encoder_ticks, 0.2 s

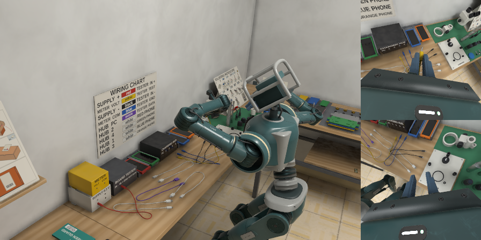R joints 116 119 -82 130 -64 82 -20, 292 -390 259, 54 39 -74, 59 -81 -1, 26. L joints 117 23 -88 124 -110 70 77, 405 -52 302, 63 -42 -65, -56 -83 0, 10. Torso joints 296. Base. Camera -373 1526 1087, 46 -78 -43, -85 -53 4
3369,3407,1110,3527,1321,2984,1824,26,3383,2315,1046,3459,800,2845,2921,10,296,0,0,2048

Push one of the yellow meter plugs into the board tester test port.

3369,3407,1111,3527,1321,2984,1824,26,3420,2320,1100,3436,844,2832,2870,0,296,0,0,2048
